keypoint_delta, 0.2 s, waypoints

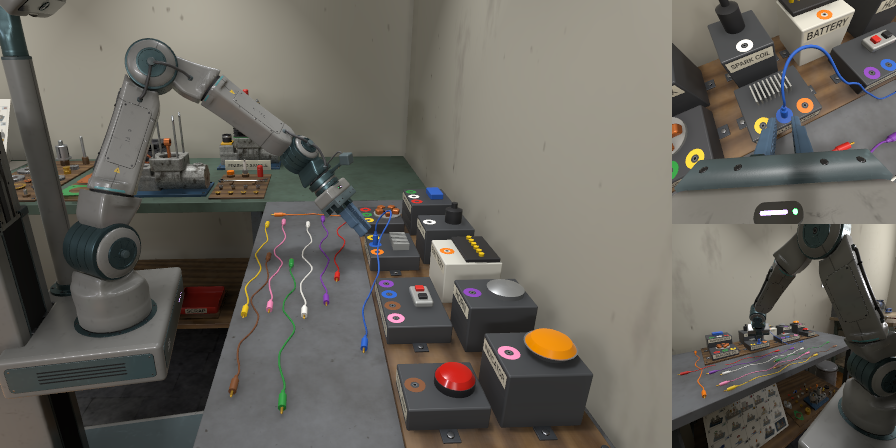R 62 411 998, 66 71 -25, -35 0 -94, 20. Camera 495, 0 37 93, 100 0 0

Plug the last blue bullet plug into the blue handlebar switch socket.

R470467499482518529492518526
